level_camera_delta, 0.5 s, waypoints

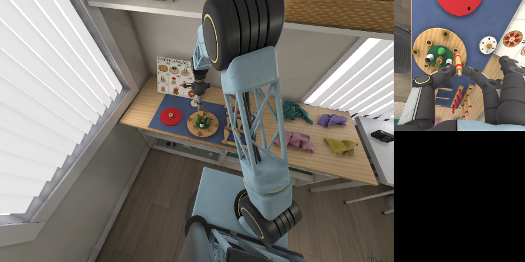R 16 687 660, 0 100 7, 1 -7 100, 10, tips 0 -18 175, 30 97 176, 0 15 177, -30 104 173. Base. Camera 898, 0 86 51, 100 0 0

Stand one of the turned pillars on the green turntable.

R492540494500499500490t500512496i500498500m500481492r500504498 B500500500
